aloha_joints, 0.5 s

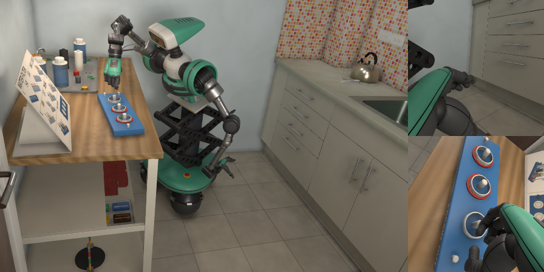R joints 154 9 -112 78 129 -65 8, 553 85 927, -15 -20 -97, 59 77 -25, 8, tips 18 31 106, 18 64 108, 6 44 74, -10 40 66, -22 39 59. L joints -7 38 -37 67 59 -98 -123, -112 351 373, -77 32 -55, 60 63 -49, 96, tips 15 12 123, 21 -106 124, 4 -106 125, -13 -107 122, -28 -104 102. Torso joints 68. Base. Camera 1318 1486 1532, -62 -63 -47, -75 66 12
[-0.129, 0.663, -0.641, 1.174, 1.034, -1.716, -2.141, 1.00, 0.015, 0.012, 0.123, 0.021, -0.106, 0.124, 0.004, -0.106, 0.125, -0.013, -0.107, 0.122, -0.028, -0.104, 0.102, 2.693, 0.151, -1.960, 1.358, 2.260, -1.129, 0.140, 0.08, 0.018, 0.031, 0.106, 0.018, 0.064, 0.108, 0.006, 0.044, 0.074, -0.010, 0.040, 0.066, -0.022, 0.039, 0.059, 0.068, 0.000, 0.000, 0.000]

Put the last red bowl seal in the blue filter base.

[-0.130, 0.664, -0.640, 1.176, 1.035, -1.717, -2.140, 1.00, 0.015, 0.012, 0.123, 0.021, -0.106, 0.124, 0.004, -0.106, 0.125, -0.013, -0.107, 0.122, -0.028, -0.104, 0.102, 2.666, 0.455, -1.837, 1.483, 2.099, -1.248, 0.148, 0.09, 0.018, 0.030, 0.106, 0.018, 0.064, 0.108, 0.006, 0.043, 0.073, -0.010, 0.040, 0.066, -0.021, 0.039, 0.059, 0.068, 0.000, 0.000, 0.000]
